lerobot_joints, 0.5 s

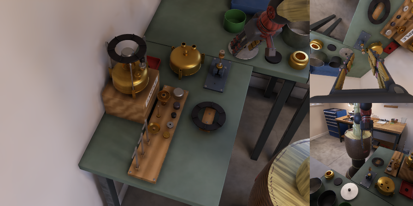R joints 23 -18 34 115 1 24 10, 478 -189 265, 37 -16 -91, 54 84 8, 50. Torso joints 266. Camera 83 616 1162, 41 -40 -82, -71 -70 -2
{"j1.pos": 23.2, "j2.pos": -17.7, "j3.pos": 34.0, "j4.pos": 115.3, "j5.pos": 0.6, "j6.pos": 24.3, "j7.pos": 10.1, "grip.pos": 38, "t1.pos": 265.9}

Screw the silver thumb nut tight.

{"done": true}
